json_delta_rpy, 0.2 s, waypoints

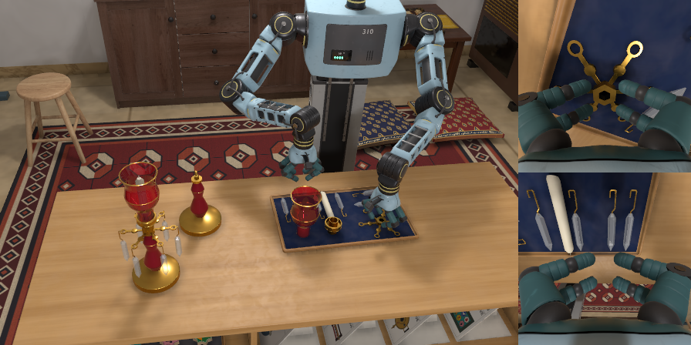R 456 -183 103, 0 0 -100, 16 -99 0, 20, tips 19 -18 109, 19 18 109, -19 18 109, -19 -18 109. L 552 68 9, 0 0 -100, -78 -62 0, 30, tips 19 23 109, 19 -23 109, -19 -23 109, -19 23 109. Base. Camera 1699 -316 1118, -78 0 -62, 0 100 1

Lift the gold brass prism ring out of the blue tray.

{"right": {"thumb": {"thumb_x": 0.0, "thumb_y": -0.1, "thumb_z": 0.1}, "index": {"index_x": 0.0, "index_y": 0.2, "index_z": 0.5}, "middle": {"middle_x": 0.0, "middle_y": 0.2, "middle_z": 0.5}, "ring": {"ring_x": 0.0, "ring_y": 0.1, "ring_z": 0.1}}, "left": {"position": {"x": -0.2, "y": 0.4, "z": -12.5}, "rotation": {"roll": 0.0, "pitch": -0.2, "yaw": 0.0}, "thumb": {"thumb_x": 0.0, "thumb_y": 0.1, "thumb_z": 0.1}, "index": {"index_x": 0.0, "index_y": -0.2, "index_z": 0.1}, "middle": {"middle_x": 0.0, "middle_y": -0.2, "middle_z": 0.1}, "ring": {"ring_x": 0.0, "ring_y": 0.2, "ring_z": 0.1}}}
